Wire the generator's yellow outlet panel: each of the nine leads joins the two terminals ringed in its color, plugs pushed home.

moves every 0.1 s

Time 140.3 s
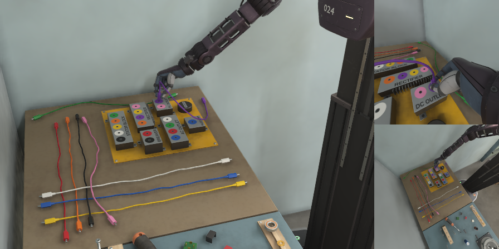C533 R474693595467578446413497549000t512531604i513549605m506538552r492536547l482535543e559616608

R499503500t504528486i506473486
R499505500
R500507499
R500509499t502529485
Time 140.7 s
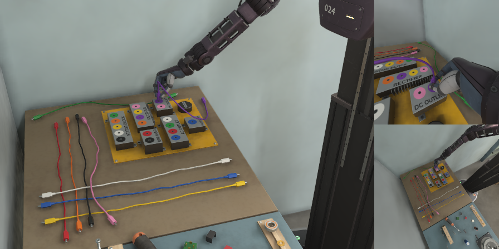C533 R474693595467577446413497549000t514531604i513549605m506538552r492536547l482535543e557615607

hold
R501506498501500499500
hold
hold
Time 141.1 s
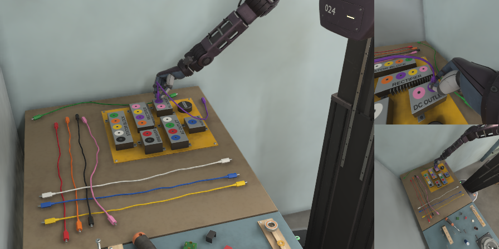C533 R474694596467577446413497549000t515531604i513549605m506538552r492536547l482535543e556616607

Rt499528486
hold
Rt500530483i506470483
Rt500531483i507470482
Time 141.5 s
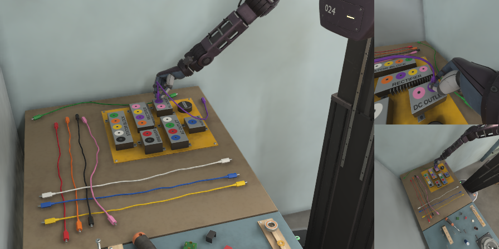C533 R474694596467578446413497549000t515532604i513549605m506538552r492536547l482535543e556616607

R502506497
R502507497
R503509496
R503510496
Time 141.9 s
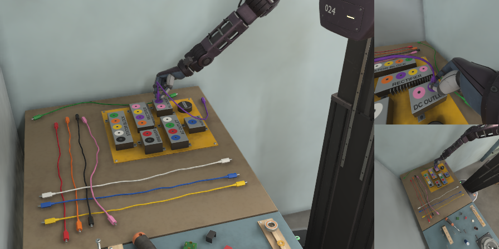C533 R474694595467578446413497549000t515532604i513549605m506538552r492536547l482535543e556616607

R503510497t502531482
hold
hold
hold
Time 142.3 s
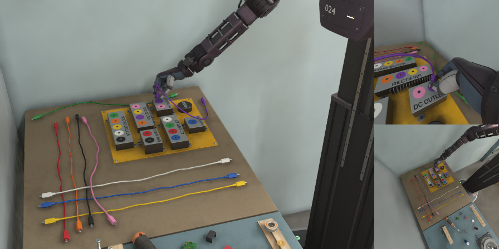C533 R474695595466577446413496549000t517533603i513550605m506538552r492536547l482535543e556616606

hold
hold
hold
hold
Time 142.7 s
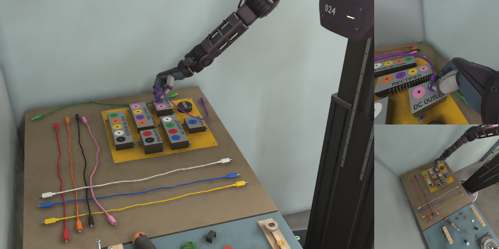C533 R474695595466577446413496549000t518533603i513550605m506538552r492536547l482535543e556616606

hold
R503508496500492498500
R502508497500484499500
R501506499500478499500
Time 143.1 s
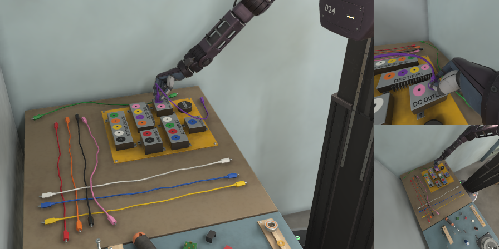C533 R474696595471577443409496541000t517533603i513550605m506538552r492536547l482535543e550613607

R502504499501480498500
R503504497501493498500
R505504496500509499500
R506504494500519499500
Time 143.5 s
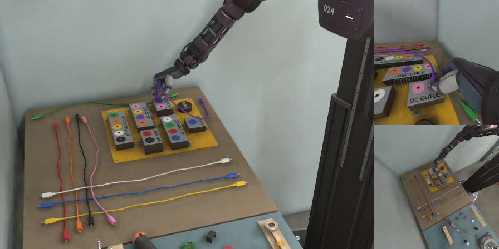C533 R474696596479578441404496529000t518533603i513549604m506538552r492536547l482535543e546612606

R506505493500521498500
R505504493500522498500
R504504493500522499500
R504504495500522499500e546551453
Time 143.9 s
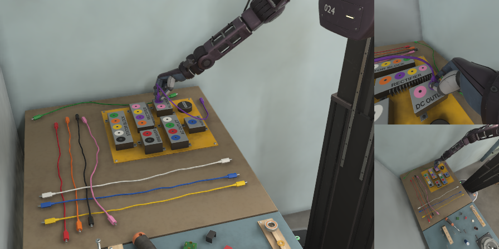C533 R474695595462577450418496557000t515533603i513551605m506538552r492536547l482535543e563623602

R504505496500520499500e530542450
R503506497500507499500
R502506497500491499500
R501506499500481499500t505528484
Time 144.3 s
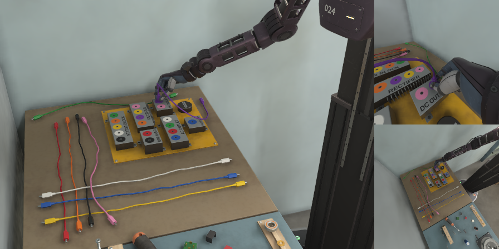C533 R474695594457577454424496565000t513534603i513552605m506538552r492536547l482535543e568629596

R501506500500480498500
R502506501500486498500
hold
hold
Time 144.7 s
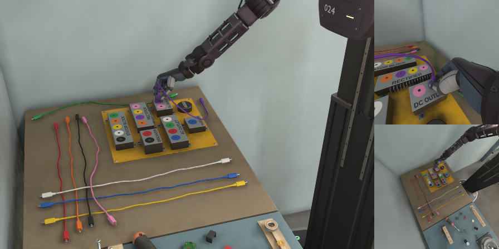C533 R474696595466577447413496550000t517533603i513550604m506538552r492536547l482535543e556616606

hold
R502506497500492499500
R501506498501483499500
R501506499501478498500
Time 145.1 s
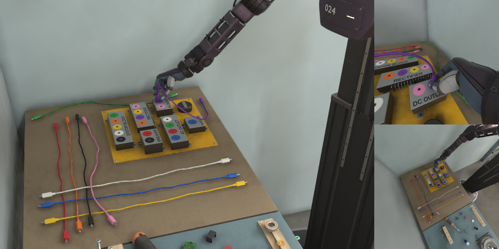C533 R474696595469577444411496545000t517533603i513550604m506538552r492536547l482535543e550613607

R501506499501480498500t499529484
R503506498500493498500
R505506496500508498500t497531483i506471484
R506507494500519498500
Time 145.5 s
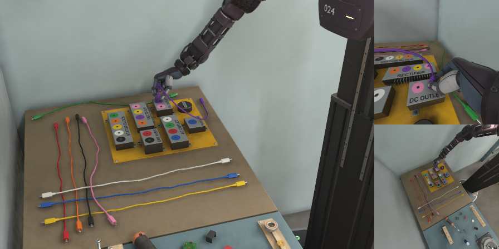C533 R474696596477577441405496532000t519532604i514549604m506538552r492536547l482535543e545612605

R506507493500522498500t499531482i506471484
R505507492500521498500
R504507492500521499500
R503507493500521499500
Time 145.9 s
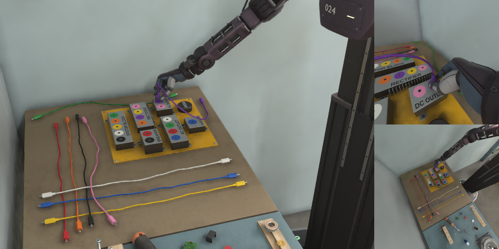C533 R474696595462577449418496557000t516533603i514550605m506538552r492536547l482535543e562622603

R504508495500521498500
R503508496500508498500
R501508497500493498500t503529484i506468482
R500509498500482498500
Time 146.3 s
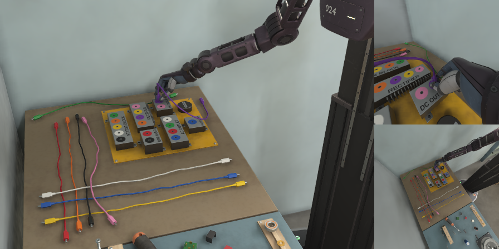C533 R474696594456577454425496566000t514535603i513552605m506538552r492536547l482535543e569631593

R501510499500481498500e451450547
R502509501501485498500e456461528
hold
hold
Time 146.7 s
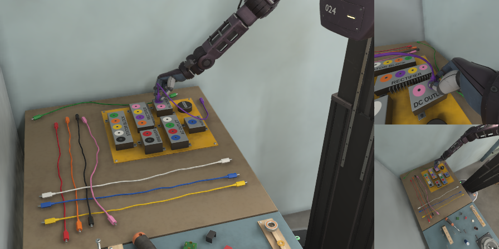C533 R474696595465577447413495550000t518533603i514550605m506538552r492536547l482535543e555616606

hold
R502508497500491498500
R501507498500483498500
R501506500501478498500
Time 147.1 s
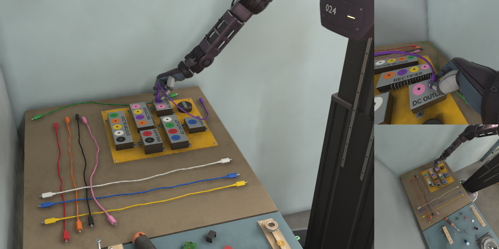C533 R474696595471577444409495541000t518533603i514550604m506538552r492536547l482535543e548612606

R501505499501480498500
R503505498500493498500
R504506496500509498500
R506506494500519498500t498531482i506471484
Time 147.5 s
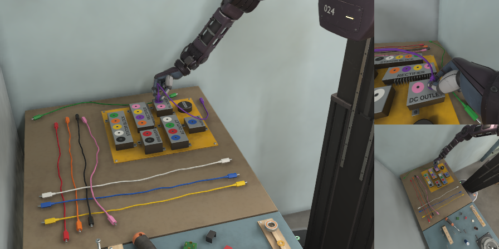C533 R474696596477577441405495532000t520532604i514549604m506538552r492536547l482535543e544611605

R506506493500521498500
R505506493500519498500
R504506492500517498500
R503505493500516498500i506469482
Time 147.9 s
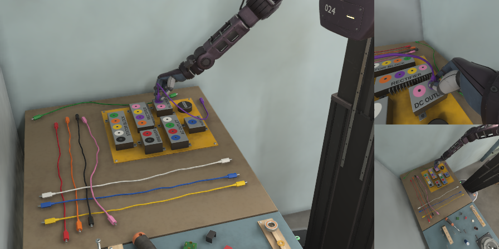C533 R474696595463577449416496555000t516533603i513551605m506538552r492536547l482535543e560620604

R503505494500518499500
R504507496500517499500
R503507496500505499500
R501506496500490499500
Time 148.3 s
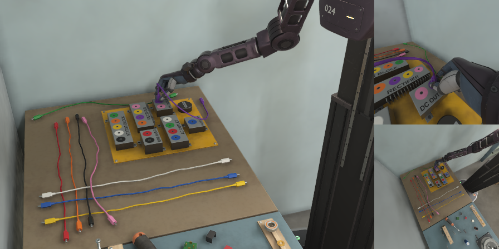C533 R474696594454577456428496569000t515534603i514552605m506538552r492536547l482535543e571635587

R500507498500484498500t503527484
R501507499500485498500
R501507499500488498500
R502506500501491498500
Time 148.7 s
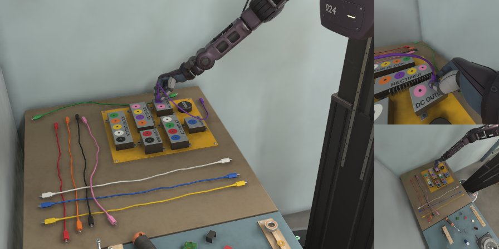C533 R474696595463577448416496553000t517534603i514551605m506538552r492536547l482535543e557618606

hold
R503506498500497498500
hold
hold
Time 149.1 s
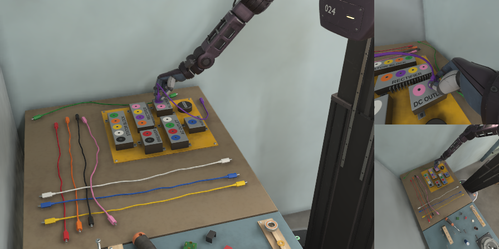C533 R474696595466577447413496549000t518534603i514551605m506538552r492536547l482535543e552613607

R503506497500500498500
hold
hold
R503504497t499521489i504476489
R503503497t500507498i501493498
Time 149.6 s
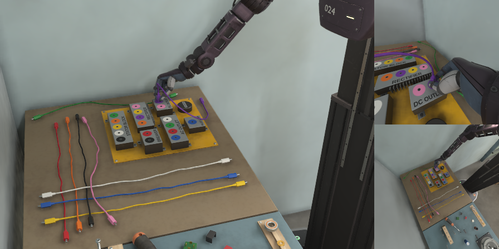C533 R474696595466577446413496549000t518533603i514551605m506538552r492536547l482535543e552613607

R503502497t500499500i500501500
R503501497t500497500i500503500
R502500497
R501497498
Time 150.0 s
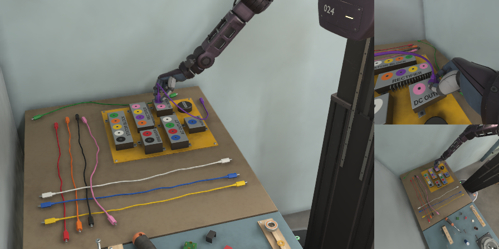C533 R475696595467578446413497549003t518531603i514555605m506538552r492536547l482535543e553613608

R502494500
R502490501
R504485503500500499500
R504481504501500499500e517494510
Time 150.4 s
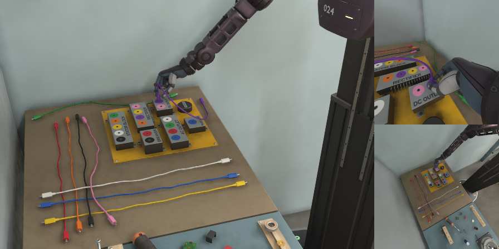C533 R476692596468578446413498549004t518530603i514555605m506538552r492536547l482535543e555611610

R505478502504498498500e529504506
R507477501507496496500t498496501i500498500m500499503r500499502l500500501e539516497
R509475501511495494500t496495501i499499500m500499506r500498505l500498504e538519492
R509473501514494493500m500498506r500499504l500499503e528512494
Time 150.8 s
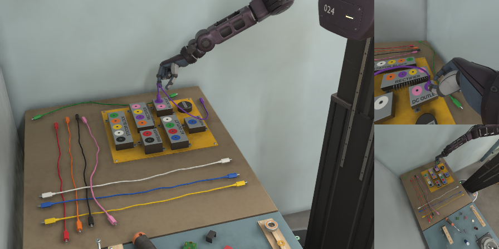C533 R479684597476585453410498544006t515527604i513554605m506536557r492534550l482534545e569616610

R508473501517493493500t497497500m500500506l501498505e517502500
R508475500517493493500t498498500i500501500r500500502
R508476500517493493500m500501503l501499503
R508475499517493493500r500500502
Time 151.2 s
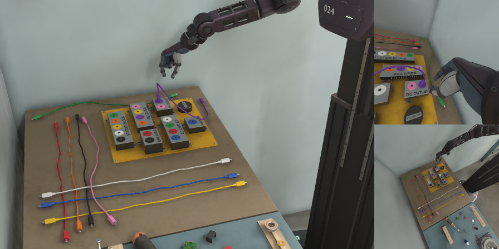C533 R482674599488595473406498535009t513524604i513555605m506537561r492534553l482533549e574615611

R509475499518493493500r500500502l500500501
R509476498518493494500
R510480498518492494500r500500502
R511485498518492494500
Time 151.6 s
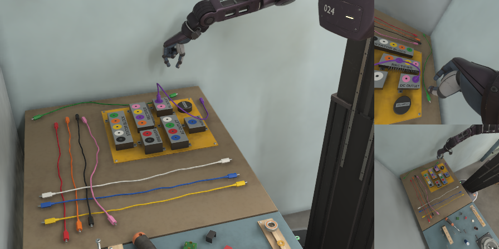C533 R487666599497600495403499526009t513524604i513555605m506537562r492534555l482533550e574610614

R513493498518493495500
R514501498518493496500
R516508499519493496500
R517511500519492496500
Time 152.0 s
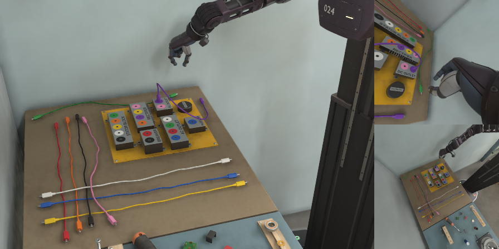C533 R492666600502598520401499516009t513524604i513555605m506537562r492534555l482533550e575608616

R517512500518493497500
R518512499519493497500
R518514499519493498500
R517516499519493499500
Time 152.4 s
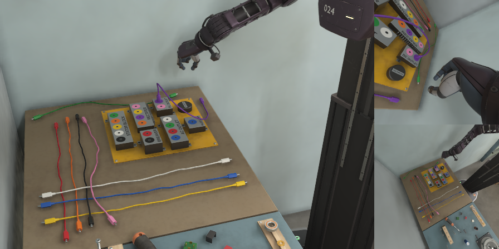C533 R499671601502590544400499506009t513524604i513555605m506537562r492534555l482533550e577610614

R518522500518493499500e506510493
R518528500519493499500e506513490
R519533500519493500500
R519536500519493500500
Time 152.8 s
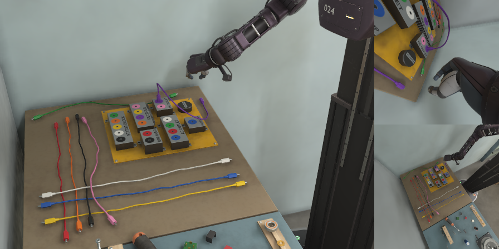C533 R505680602498578562400499498009t513524604i513555605m506537562r492534555l482533550e580616610

R518535500517493501500
R516531499515494501500
R512522499511496501500
R507513499507497501500
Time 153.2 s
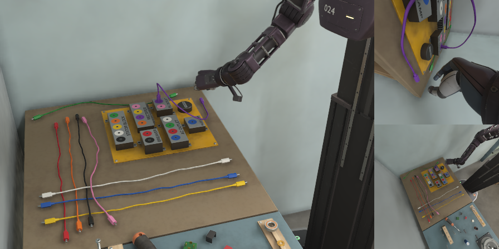C533 R511692603492563577401500490009t513524604i513555605m506537562r492534555l482533550e583623603

R503506499
hold
hold
hold
R499504500500499499500t500502500i500498500
